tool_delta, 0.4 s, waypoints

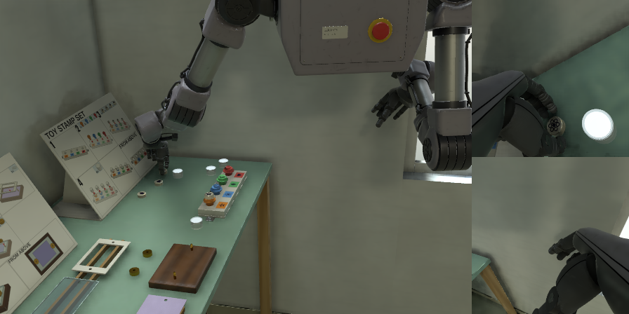R 404 527 1487, -57 82 10, 20 1 98, 96, tips 15 -12 123, 26 105 124, 5 106 125, -16 106 122, -40 102 103. L -284 740 1653, 0 100 0, -1 0 -100, 36, tips 15 -20 124, 23 -71 125, 5 -72 125, -11 -40 66, -27 -37 60. Base. Camera 759, -2 39 92, 100 4 0

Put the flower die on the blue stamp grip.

R500500500 L499500506500500500488t500494500i500506500m500508500r500500500l500500500 B500500500
